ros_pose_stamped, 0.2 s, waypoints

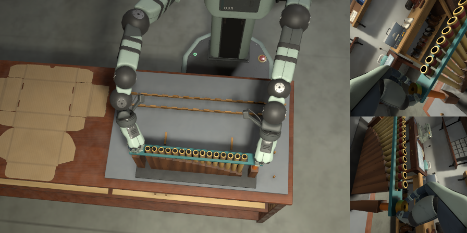R 697 -322 261, 22 -24 -95, 76 65 1, 12, tips 12 22 105, 13 56 106, 6 37 53, -8 37 47. L 699 98 260, 2 8 -100, -99 16 0, 11, tips 14 -23 104, 14 -56 105, 6 -38 53, -8 -36 47. Base. Camera 1066 -75 1664, -33 -8 -94, -10 99 -5
right_pose: {position: {x: 0.6971, y: -0.3220, z: 0.2608}, orientation: {x: 0.413, y: 0.896, z: -0.067, w: 0.152}}
right_gripper: {position: 0.0119}
right_thumb: {thumb_x: 0.0123, thumb_y: 0.0220, thumb_z: 0.1047}
right_index: {index_x: 0.0128, index_y: 0.0557, index_z: 0.1058}
right_middle: {middle_x: 0.0057, middle_y: 0.0374, middle_z: 0.0528}
right_ring: {ring_x: -0.0084, ring_y: 0.0366, ring_z: 0.0473}
left_pose: {position: {x: 0.6992, y: 0.0975, z: 0.2599}, orientation: {x: -0.647, y: 0.762, z: 0.023, w: 0.031}}
left_gripper: {position: 0.0111}
left_thumb: {thumb_x: 0.0138, thumb_y: -0.0231, thumb_z: 0.1043}
left_index: {index_x: 0.0140, index_y: -0.0559, index_z: 0.1050}
left_middle: {middle_x: 0.0057, middle_y: -0.0377, middle_z: 0.0528}
left_ring: {ring_x: -0.0084, ring_y: -0.0361, ring_z: 0.0472}
base: {forward: 0.0000, left: 0.0000, turn_left: 0.000}

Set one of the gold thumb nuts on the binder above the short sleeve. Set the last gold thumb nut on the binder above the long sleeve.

right_pose: {position: {x: 0.6984, y: -0.3231, z: 0.2598}, orientation: {x: 0.572, y: 0.816, z: -0.044, w: 0.075}}
right_gripper: {position: 0.0000}
right_thumb: {thumb_x: 0.0143, thumb_y: 0.0331, thumb_z: 0.1017}
right_index: {index_x: 0.0137, index_y: 0.0437, index_z: 0.1028}
right_middle: {middle_x: 0.0057, middle_y: 0.0370, middle_z: 0.0531}
right_ring: {ring_x: -0.0084, ring_y: 0.0362, ring_z: 0.0468}
left_pose: {position: {x: 0.6990, y: 0.0961, z: 0.2595}, orientation: {x: -0.497, y: 0.859, z: 0.054, w: 0.106}}
left_gripper: {position: 0.0000}
left_thumb: {thumb_x: 0.0148, thumb_y: -0.0421, thumb_z: 0.0983}
left_index: {index_x: 0.0160, index_y: -0.0374, index_z: 0.0988}
left_middle: {middle_x: 0.0057, middle_y: -0.0372, middle_z: 0.0535}
left_ring: {ring_x: -0.0084, ring_y: -0.0358, ring_z: 0.0472}
